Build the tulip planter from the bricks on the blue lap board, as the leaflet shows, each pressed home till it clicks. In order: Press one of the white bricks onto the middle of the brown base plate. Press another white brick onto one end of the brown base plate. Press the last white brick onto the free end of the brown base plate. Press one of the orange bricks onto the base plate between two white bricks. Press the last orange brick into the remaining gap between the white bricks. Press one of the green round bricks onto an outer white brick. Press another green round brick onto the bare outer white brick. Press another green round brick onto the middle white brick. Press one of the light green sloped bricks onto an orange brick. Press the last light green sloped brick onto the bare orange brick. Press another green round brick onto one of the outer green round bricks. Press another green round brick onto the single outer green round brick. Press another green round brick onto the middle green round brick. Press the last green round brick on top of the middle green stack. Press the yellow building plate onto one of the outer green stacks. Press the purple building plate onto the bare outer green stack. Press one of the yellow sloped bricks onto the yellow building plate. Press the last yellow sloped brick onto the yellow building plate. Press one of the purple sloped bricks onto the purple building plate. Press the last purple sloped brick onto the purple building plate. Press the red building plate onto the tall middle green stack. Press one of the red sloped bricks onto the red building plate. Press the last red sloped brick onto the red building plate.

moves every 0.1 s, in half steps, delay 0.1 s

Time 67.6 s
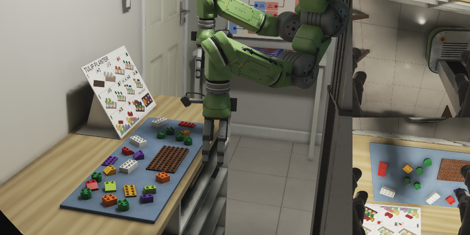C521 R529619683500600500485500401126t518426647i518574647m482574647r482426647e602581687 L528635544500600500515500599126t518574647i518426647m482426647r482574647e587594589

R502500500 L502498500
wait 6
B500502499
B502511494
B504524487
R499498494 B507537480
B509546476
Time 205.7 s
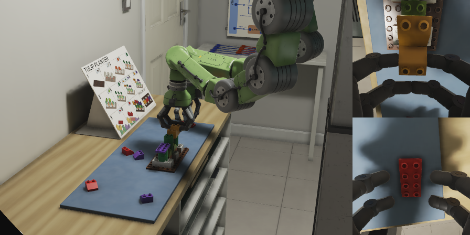C521 R515680716500600500544500590045t518468634i518529631m482531631r482470631e576611669 L504667659499600500403499526025t519522630i518480630m482495625r482507626e545615594

Rt500498498m500499500r500501499
Rt500501494r500499501
Rt500505494 L502512493t500491497i500516493m500505497r500494497
Rt500504498i500493498m500493498r500507498 L503506495t500498499i500505499m500501499r500498499
Rt500498501i500501500m500501500r500499500 L501502498t500501500i500500501m500499500r500501500
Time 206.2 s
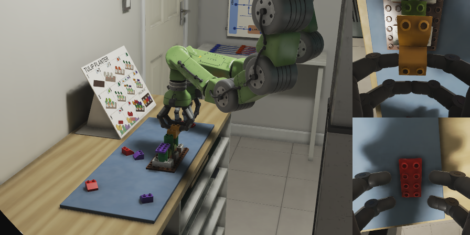C521 R515680716500600500544500590041t518470631i518528630m482528630r482472631e576611669 L504667659499600499403499526026t519522630i518480630m482495625r482507626e545614594

Rt500501499i500501500m500501500r500499500 L501500498t500501500i500499500r500502500
Ri500504501 L501498498t500502500i500498500m500498500r500502500
Rt500502499 Lt500502500i500498500m500498500r500503500
L501490498t500506501i500493500m500489502r500510502
L501472498t500510502i500489500m500481504r500518503
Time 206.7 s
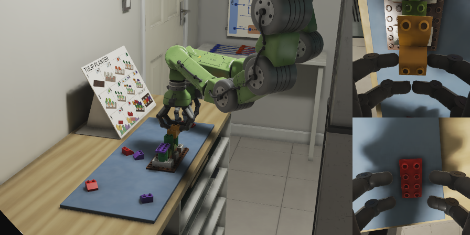C521 R514680716500600500544500590042t518471631i518529631m482529630r482471630e576611669 L504667659500600499403500526033t519526630i518477631m482491626r482511627e545614594

L492456492504508499500t500499500i500498500m500489503r500509503
L468452473513530494500t500501501i500497500m500489503r500510503
L442460456522552490500t500497500i500501500
L425478446527566484500t499499500i500501500m500495501r500505501
L418498441528572480500
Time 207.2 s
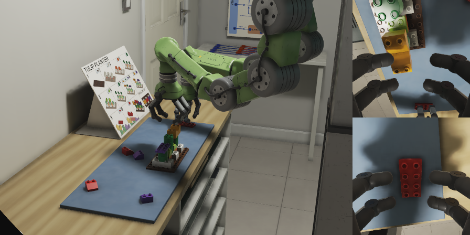C521 R515680716500600500544500590042t518471631i518529631m482529630r482471630e576611669 L496657653506599510413500550041t519529632i518471631m482475630r482525630e542612591

L416512444525574479500
L419526445522572475500
L424540450517566477500
L439548457513556480500
L465544472507534488500
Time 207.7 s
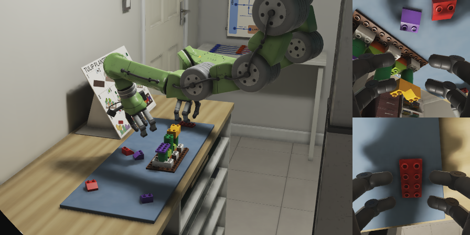C521 R514680716500600500544500590042t518471631i518529631m482529630r482471630e576611669 L476664640537592516459501591039t518528631i518473631m482473630r482527631e521603589

L488532487503516495500
L501516496
hold
hold
L502500499
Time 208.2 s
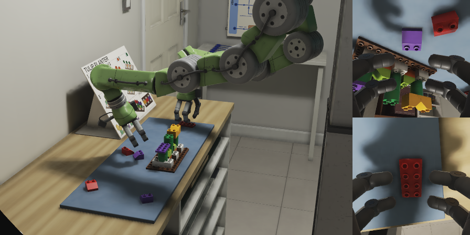C521 R515680716500600500544500590042t518471631i518529631m482529630r482471630e576611669 L473669637542590513469500595039t518528631i518473631m482473630r482527631e512599591

Li500500501m500499501r500501501
Lt500507507i500493507m500492508r500508507
Lt500519514i500477515m500476516r500524515
Lt501536515i500465515m500464515r500535515
Lt501537509i500462509m500462509r500538509
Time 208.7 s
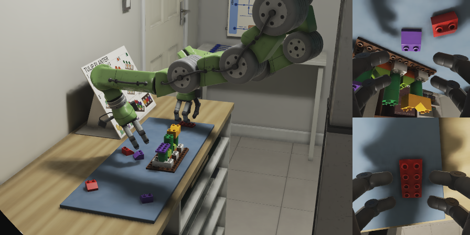C521 R514680716500600500544500590042t518471631i518529631m482529630r482471630e576611669 L473670638542590513469500595078t518546645i518452645m482452645r482548645e513599591

Lm500475502
Lt500513499i500487499m500488499r500513499
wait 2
Lt500494500i500503500m500503500r500496500
Lt500488500i500509500m500509500r500490500
L501500498t500488500i500511500m500512500r500488500
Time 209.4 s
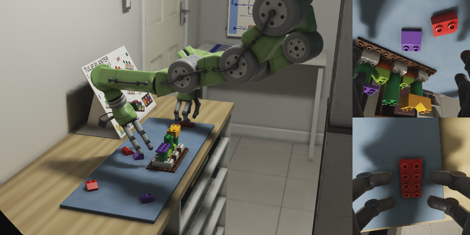C521 R514680716500600500544500590042t518471631i518529631m482529630r482471630e576611669 L473670638542590513469500595126t519570647i518428647m482428647r482571647e513599591

Lt500491500i500511500m500511500r500489500
L501502498t500494500i500510500m500510500r500489500
Lt500495500i500511500m500511500r500489500
L503502497t500496500i500511500m500511500r500489500
L501502498t500495500i500510500m500511500r500489500
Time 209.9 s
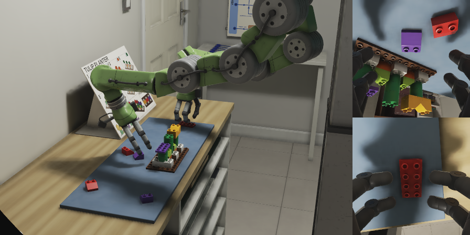C521 R514680716500600500544500590042t518471631i518529631m482529630r482471630e576611669 L473670638542590513469500595097t519557647i518444647m482444647r482555647e512599591

L501504498t500493500i500511500m500511500r500488500
L502504499t500492500i500511500m500511500r500488500
L502506499t500492500i500511500m500511500r500488500
L501506498t500492500i500511500m500512500r500488500
Lt500492500i500512500m500512500r500489500
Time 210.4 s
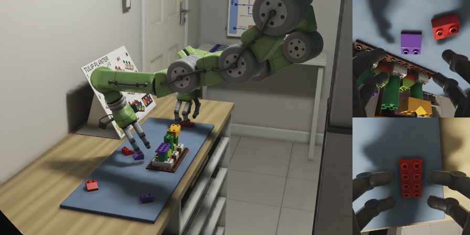C521 R514680716500600500544500590042t518471631i518529631m482529630r482471630e576611669 L473672638542590513469500595069t519546647i518461647m482462647r482537647e512599592

Lt500492500i500510500m500505500r500495500
Lt500489500i500506500m500506500r500495500
Lt500488500i500504500
Lt500496499i500508498m500509498r500492498
Lt500499500i500501500m500502500r500499500
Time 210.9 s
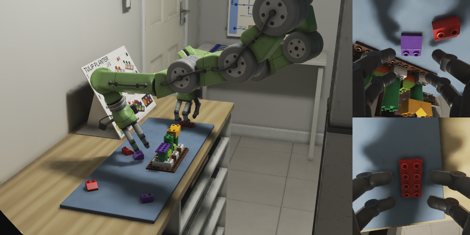C521 R514680716500600500544500590042t518471631i518529631m482529630r482471630e576611669 L473672638542590513469500595045t519533647i518472647m482471647r482528647e512599591

L502500499t500497500i500499500m500499500
L504502499
L510512499i500499500m500498500
L517524502
L517528502
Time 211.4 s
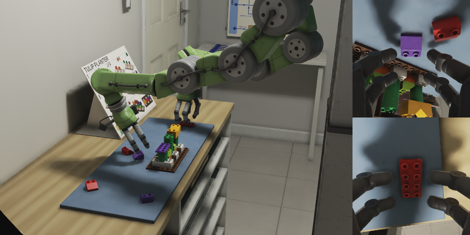C521 R514680716500600500544500590042t518471631i518529631m482529630r482471630e576611669 L473673638542590513469500595039t519528647i518473647m482473647r482527647e512600592

L510522499t500498500i500502500m500501500r500498500
L502514499t500493500i500507500m500507500r500493500
Lt500487500i500512500m500512500r500488500
L501502498t500487500i500512500m500512500r500488500
L503502495t500497499i500503499m500510499r500490499
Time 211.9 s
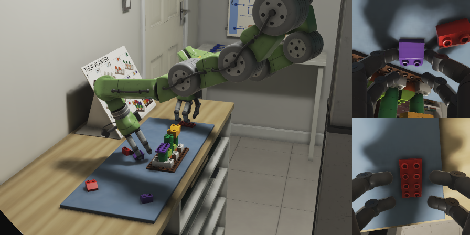C521 R514680716500600500544500590042t518471631i518529631m482529630r482471630e576611669 L475679639542590513469500595028t519521648i518477648m482480647r482519647e513601592

Lt500486494i500521491m500515493r500485493
L503502497500498500500t500475487i500536481m500527484r500473484
L503494497t500468483i500543475m500532478r500468478
L503486497m500525483r500475483
L501472498t500468483i500544474m500526484r500474483
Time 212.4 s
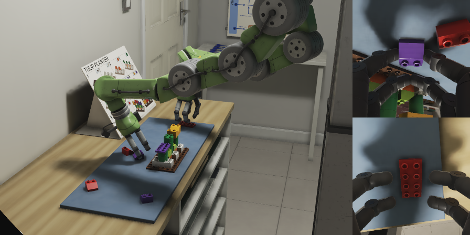C521 R514680716500600500544500590042t518471631i518529631m482529630r482471630e576611669 L475679638542590514469500595025t518520647i518479647m482495641r482505641e513602592

L503462497500498500500i500545474m500525485r500475484
L514444490500484500500
L530428481500462500500
L545426473500444500500
L552436469502434499500
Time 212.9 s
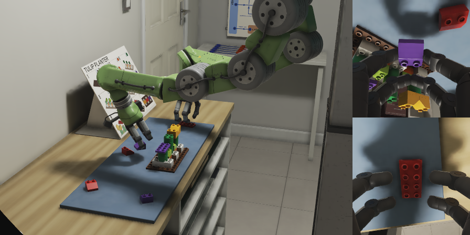C521 R514680716500600500544500590042t518471631i518529631m482529630r482471630e576611669 L479665636538590521452500588024t518519646i518479647m482495641r482505641e525607583

L555452466501430498500
L556464468501428496500
L554480471501428496500
L550494472499432498500
L538512479499452498500
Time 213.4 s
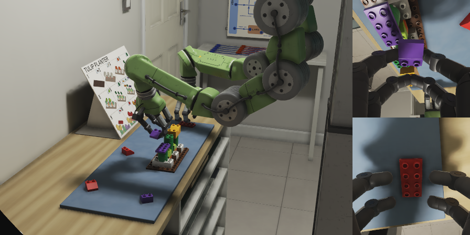C521 R515680716500600500544500590042t518471631i518529631m482529630r482471630e576611669 L490655630520590539412499548024t518519646i518479647m482495641r482505641e545617571

L520524490499476498500
L507522496499492498500
hold
L502502499
L502500499
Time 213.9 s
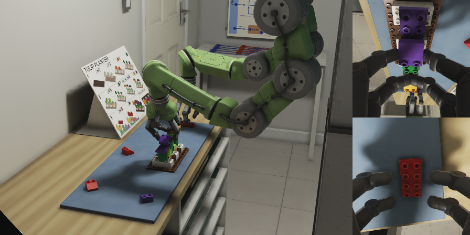C521 R514680716500600500544500590042t518471631i518529631m482529630r482471630e576611669 L495659627512590542404500526024t518519646i518479647m482495641r482505641e554621566

hold
L501500498502500499500
L498504501
L498506501501500498500
L500506500
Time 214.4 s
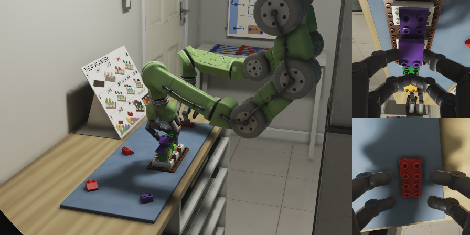C521 R515680716500600500544500590042t518471631i518529631m482529630r482471630e576611669 L495659627512590543404500526024t518519646i518479647m482495641r482505641e554622566

L501504498
L501502496
hold
L503502497
L504506499
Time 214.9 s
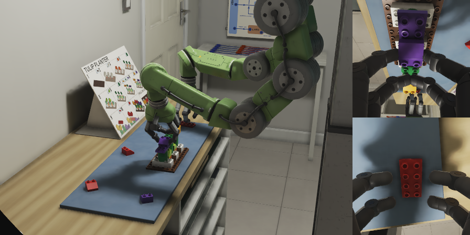C521 R515680716500600500544500590042t518471631i518529631m482529630r482471630e576611669 L495660627513589543404501526024t518519646i518479647m482495641r482505641e554622566

L503510497
L505514495
L505520495500500500500
L505520495
hold
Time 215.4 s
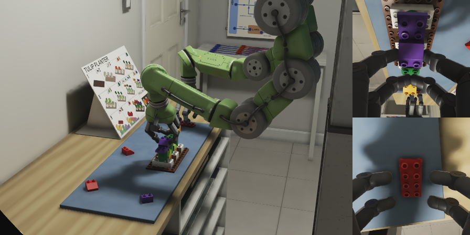C521 R515680716500600500544500590042t518471631i518529631m482529630r482471630e576611669 L495662627512589543404500527024t518519646i518479646m482495641r482505641e554622566

hold
R499512498 L503510497t500479491i500531486m500517490r500482490
R499524498 L502504499t500495498i500508498m500504498r500495498
R499526498 L502502499t500501500i500500501m500499500r500501500
R499520498t500502500i500498500m500498500r500502500 Lt500501500i500499500m500499500r500501500
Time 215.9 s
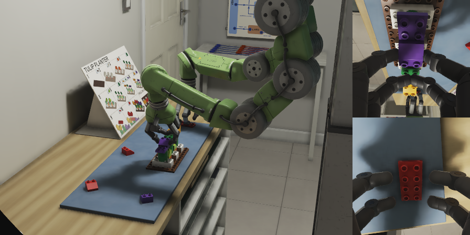C521 R514683716500600500544500590042t518471631i518529631m482529630r482471630e575613669 L495661627512590543404501527026t518520646i518478647m482494641r482505642e554622566

R502514499t500503499i500496499m500497499r500503499 L502500499t500502500i500499500m500499500r500502500
R502508499t500503500i500498500m500498500r500502500 L501494498t500502500i500498500m500498500r500502500
R502504499t500507500i500493500m500494500r500507500 L503478497500498500500t500507500i500494500m500489502r500511502
Rt500509501i500495501m500490501r500510501 L502462493496492501500t500503500i500498500m500490503
Rt500508500i500495500m500496500r500505500 L501468479484466502500t500507500i500494499m500484503r500516503
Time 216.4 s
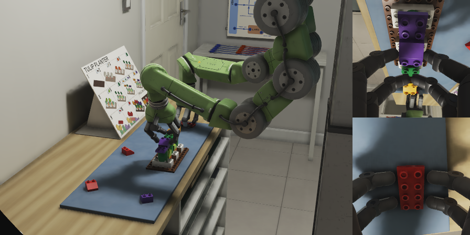C521 R514686716500600500544500590035t518475631i518526630m482526630r482474630e575613669 L495660627512590543403501526033t518524647i518475647m482490642r482509642e554622566

Rt500496500i500498500m500499500r500505500 L499484465470440504500t501503500i500497500m500487503r500513503
Rt500499497i500492496m500493496r500506496 L497496457465426501500i500498500m500490502r500511503
Rt500505496i500485493m500485493r500514493 L496500455468420496500m500494501
Rt500511494i500480489m500480489r500519489 L493502452476418494500
R501498498i500483491m500482491 L493502450483416492500
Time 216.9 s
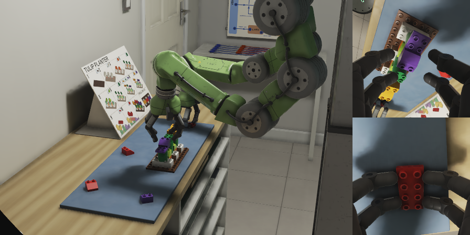C521 R514686716500600500544500590027t518478629i518520629m482521629r482479630e575613669 L494656618495597523403501475043t519530647i518470647m482473646r482527647e558621565

R501492498i500484492r500518490 L492506448490416492500r500501500
R501482498t500509496i500485493m500483492r500517491 L494506448493416496500
R500464500t500508496m500484493r500517492 L494506448495414497500
R500452500i500486493m500485493r500516492 L494506446497414497500
R502466499t500507497i500487494m500486494r500515493 L494508446498414494500
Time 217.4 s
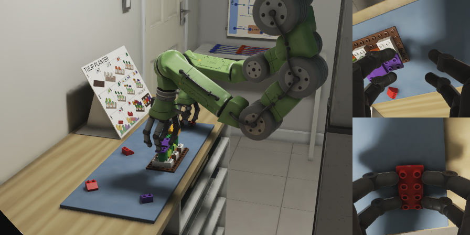C521 R514682716500600500544500590026t518478630i518520630m482521630r482479630e576612669 L491657604489599507447500415043t519530647i518470647m482472646r482529647e561622564

Rt500506497i500488495m500487494r500514493 L494508446498414494500
Ri500489495m500488494 L492510448498414494500
R499498498m500489495r500513494 L490510449499414496500
Rt500505497i500491496m500490495r500512494 L492510448501416496500
L494510446501416496500
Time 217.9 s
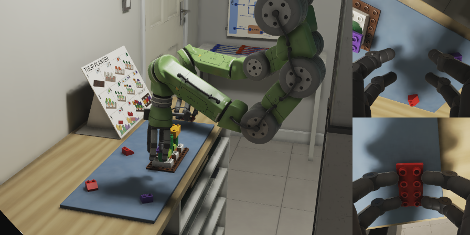C521 R514678716500600500544500590026t518478630i518520630m482520630r482479630e576611669 L489660591492600499523501403043t519530647i518470647m482472646r482529647e561624563

Rt500504498 L494512446501414498500
Ri500492497m500491496r500511495 L492514446501414498500
L492516446503414497500
L492516446501416498500e495502495
Re498506501 L494518448502414499500e497496497
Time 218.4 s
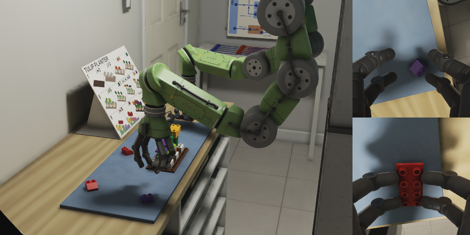C521 R514678716500600500544500590026t518478630i518520630m482520630r482479630e576611669 L487664575498600497588500453043t519530647i518470647m482472646r482529647e559627561

L494522448502416499500
L494528448504418501500
R502498499 L493530452504424501500
L496532464502444501500
L499530480502466501500
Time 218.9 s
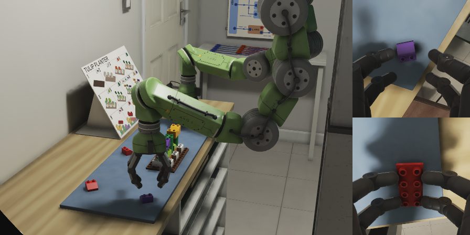C521 R514678716500600500544500590026t518478630i518520630m482520630r482479630e576612669 L485670563500600499598500517043t519530647i518470647m482472646r482529647e559628560

L500518492501484502500
hold
hold
hold
hold
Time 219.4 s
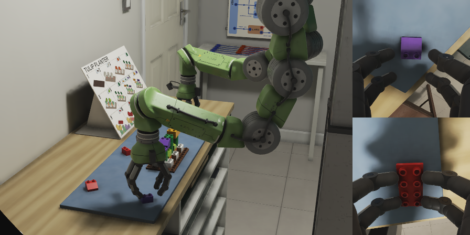C521 R514678716500600500544500590026t518478630i518520630m482520630r482479630e576612669 L484674561500600500594500533043t519530647i518470647m482472646r482529647e560630560

R502500499
R502500501
hold
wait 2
L501516498
L501530498
